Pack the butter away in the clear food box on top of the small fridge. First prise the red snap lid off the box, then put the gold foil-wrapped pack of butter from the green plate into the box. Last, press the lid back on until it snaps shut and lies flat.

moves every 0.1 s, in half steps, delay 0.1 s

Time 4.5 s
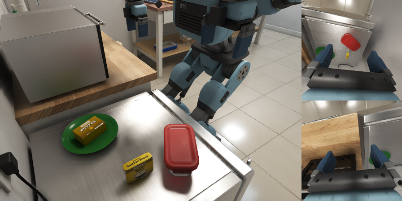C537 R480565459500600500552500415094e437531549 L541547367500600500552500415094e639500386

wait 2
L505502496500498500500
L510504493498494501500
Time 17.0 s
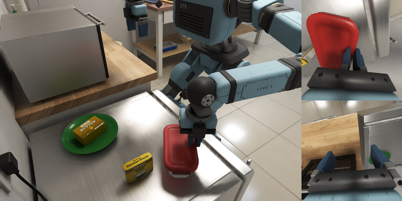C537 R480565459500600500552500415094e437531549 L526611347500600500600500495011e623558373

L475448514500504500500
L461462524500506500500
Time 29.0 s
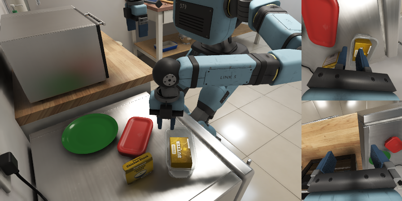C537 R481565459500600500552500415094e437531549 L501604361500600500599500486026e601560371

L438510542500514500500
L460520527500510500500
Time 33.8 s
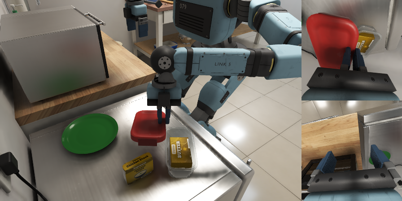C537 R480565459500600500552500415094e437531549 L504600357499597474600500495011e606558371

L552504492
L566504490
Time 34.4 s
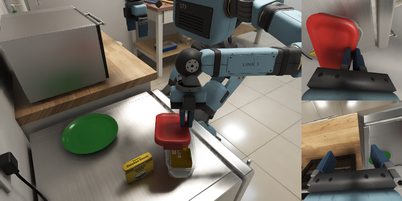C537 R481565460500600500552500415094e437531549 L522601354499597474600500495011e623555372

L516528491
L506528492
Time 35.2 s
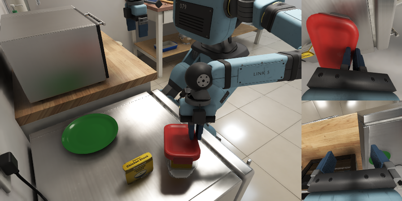C537 R480565460500600500552500415094e437531549 L527608348499597475600500495011e626555373

L500506492508500500500
L498506494511500501500
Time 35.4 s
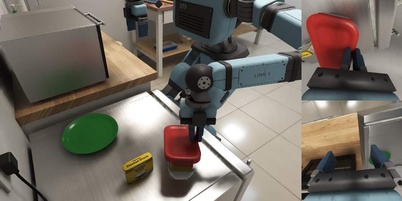C537 R480565459500600500552500415094e437531549 L527608347499597477600500496011e626556373

L499506496511500501500
L501508496513500500500
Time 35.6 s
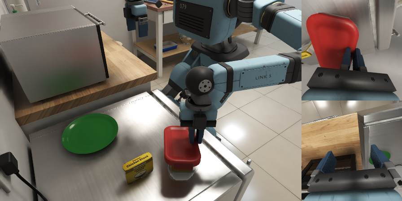C537 R480565459500600500552500415094e437531549 L527609346499598481600500495011e625556373

L501508496512500498500
L499508496512500498500
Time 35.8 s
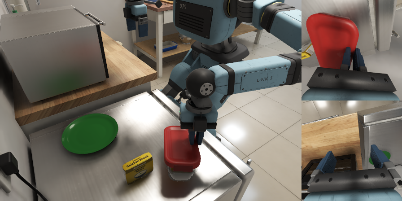C537 R480565460500600500552500415094e437531549 L527610346499599487600500495011e624556373

L499508498511500501500
L499508498511498501500
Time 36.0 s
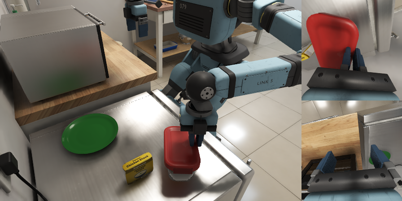C537 R480565459500600500552500415094e437531549 L527611345500600491600500495011e624557373

L501508496513500500500
L501508496513500500510
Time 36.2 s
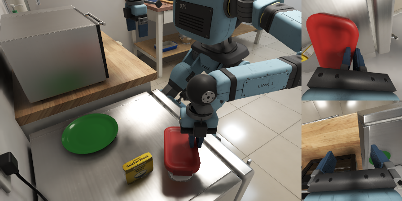C537 R481565459500600500552500415094e437531549 L527612345500600496600500496011e623557373

L502504499508500500509
L506500500
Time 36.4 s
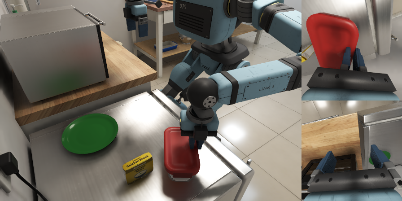C537 R480565459500600500552500415094e437531549 L527613345500600500600500496019e623558373

hold
hold
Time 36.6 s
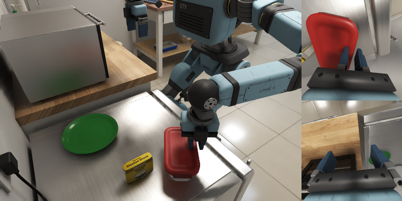C537 R480565459500600500552500415094e437531549 L527613345500600501600500495020e623557373

hold
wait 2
L498484499
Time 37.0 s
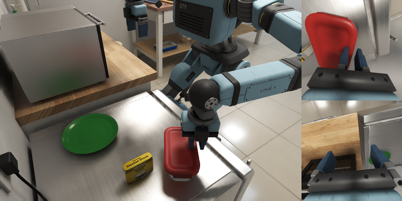C537 R480565459500600500552500415094e437531549 L528613345500600501600500496020e623557373

L493472498
L475478495
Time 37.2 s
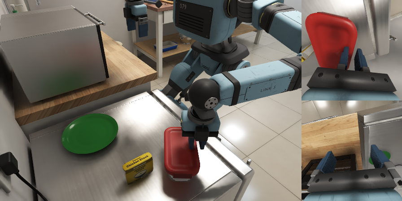C537 R481565459500600500552500415094e437531549 L527611345500600501600500496020e623557373

L458492492
L451502490498498499500
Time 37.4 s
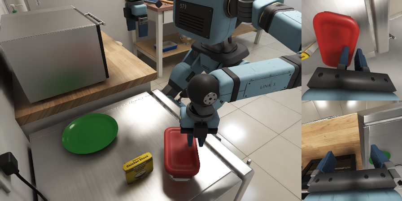C537 R481565460500600500552500415094e437531549 L525608344500600501600500496020e621557372

L455508489
L471514494
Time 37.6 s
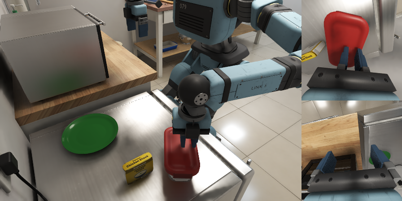C537 R480565459500600500552500415094e437531549 L518609343500600500600500496020e613559372

L489520497
L498522499
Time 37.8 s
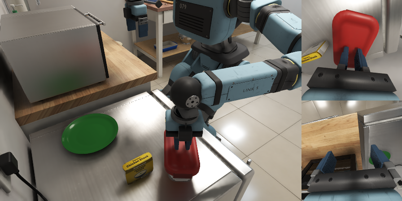C537 R480565459500600500552500415094e437531549 L516611343500600500600499496020e611560372

L500520500
L500516500e500498500
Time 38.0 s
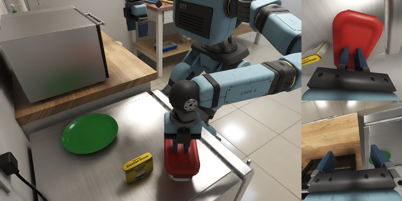C537 R480565460500600500552500415094e437531549 L516612342500600500600500496020e611560372

L500520500
L500520500
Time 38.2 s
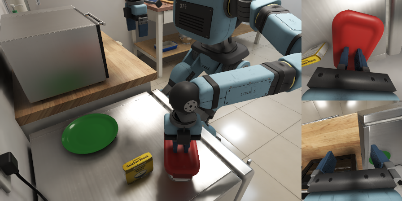C537 R481565460500600500552500415094e437531549 L516613342500600499600500496020e611560372

hold
hold
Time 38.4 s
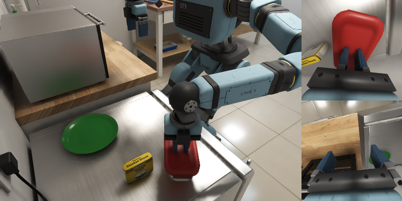C537 R481565460500600500552500415094e437531549 L516613342500600499600500496020e611560372

L500510500
L500498500500500500511
L500472500
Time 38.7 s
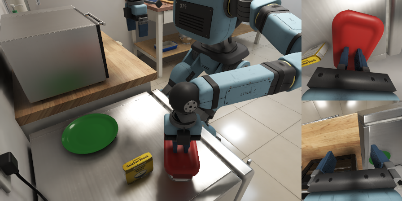C537 R480565459500600500552500415094e437531549 L516613342500600500600500496020e611560372

L500442500500500500540
L502420501500500500533
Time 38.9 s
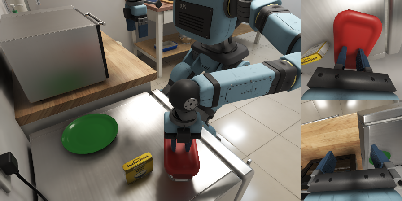C537 R480565459500600500552500415094e437531549 L515607342500600500600500496050e611558371

L501416502500500500536
L500420500
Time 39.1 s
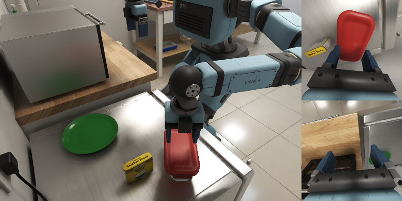C537 R481565460500600500552500415094e437531549 L516597342500600500600500496082e612556371

L500430500500500500512e497472497
L500448500e495480497
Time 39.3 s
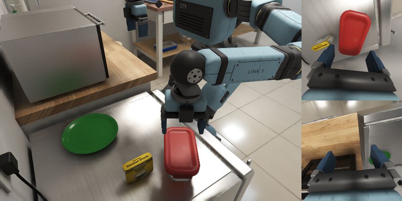C537 R480565459500600500552500415094e437531549 L516590342500600500600500496094e611553371

L500468500e493490498
L500488500
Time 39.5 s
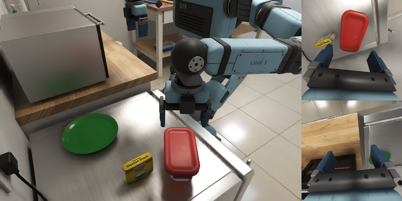C537 R481565460500600500552500415094e437531549 L516586343500600499600500497094e611552371

hold
hold
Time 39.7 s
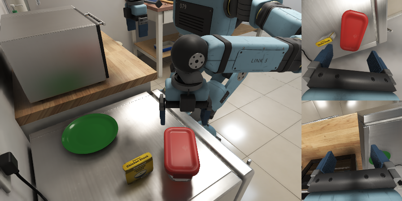C537 R480565459500600500552500415094e437531549 L516585342500600499600500497094e611552371

hold
hold
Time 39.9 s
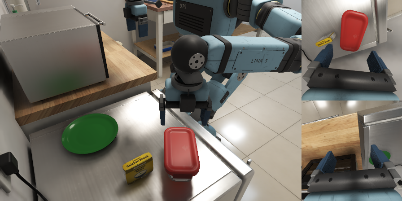C537 R480565459500600500552500415094e437531549 L516585342500600499600500497094e611552371

hold
hold
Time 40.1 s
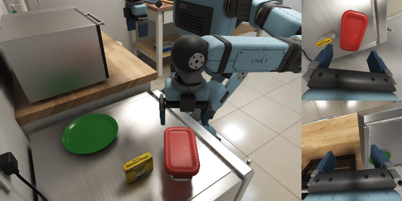C537 R480565459500600500552500415094e437531549 L516585342500600500600500497094e611552371

hold
hold
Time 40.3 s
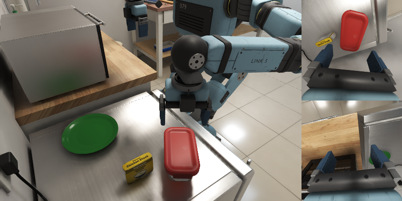C537 R480565459500600500552500415094e437531549 L516585342500600500600500497094e611552371

done
